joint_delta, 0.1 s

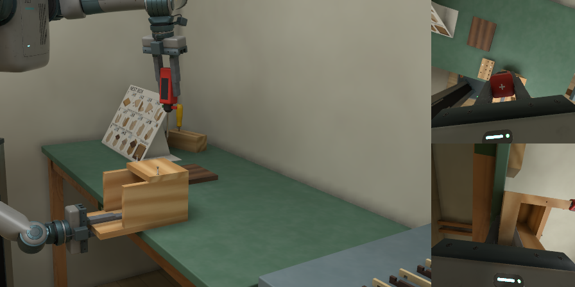R joints -19 15 -4 79 140 -46 134, 448 -195 9, 80 60 0, 0 0 100, 18. L joints 97 7 -97 100 91 -92 155, 549 -33 367, 9 16 -98, 90 -44 1, 42. Torso joints 880. Base. Camera 812 -1563 599, -8 97 -25, 100 9 3

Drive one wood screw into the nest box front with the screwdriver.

R500496504496505490495482 L502387503400489500409489 B500500500
